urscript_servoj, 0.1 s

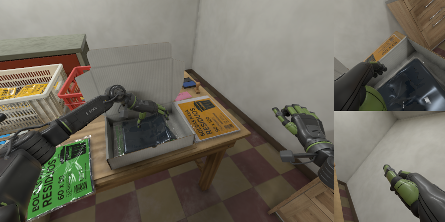R joints 46 79 -63 121 -18 -41 99, 547 -340 966, 74 0 -68, 68 0 74, 0, tips 64 96 80, 23 80 105, 4 84 111, -13 78 106, -31 68 91. L joints 61 41 -58 79 -85 59 138, 573 160 867, 9 -14 -99, -41 90 -16, 96, tips 15 22 118, 21 -115 119, 4 -116 120, -12 -116 117, -28 -113 96. Torso joints 367. Base. Head 10 40. Camera 106 14 1345, 75 13 -64, 17 -99 0
servoj([0.8050, 1.3849, -1.0992, 2.1088, -0.3158, -0.7117, 1.7222]) # right
rq_move(255) # right
set_thumb([0.064, 0.096, 0.080]) # right
set_index([0.023, 0.080, 0.105]) # right
set_middle([0.004, 0.084, 0.111]) # right
set_ring([-0.013, 0.078, 0.106]) # right
set_little([-0.031, 0.068, 0.091]) # right
servoj([1.0701, 0.7241, -1.0092, 1.3755, -1.4829, 1.0363, 2.4083]) # left
rq_move(0) # left
set_thumb([0.015, 0.022, 0.118]) # left
set_index([0.021, -0.115, 0.119]) # left
set_middle([0.004, -0.116, 0.120]) # left
set_ring([-0.012, -0.116, 0.117]) # left
set_little([-0.028, -0.113, 0.096]) # left
set_torso([0.367])
set_base([0.000, 0.000, 0.0000])
set_head([0.1734, 0.6976])

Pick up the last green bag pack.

set_thumb([0.064, 0.096, 0.079]) # right
servoj([1.0768, 0.7429, -0.9996, 1.4109, -1.4853, 1.0274, 2.4454]) # left
set_thumb([0.015, 0.021, 0.117]) # left
set_index([0.021, -0.116, 0.118]) # left
set_ring([-0.012, -0.115, 0.117]) # left
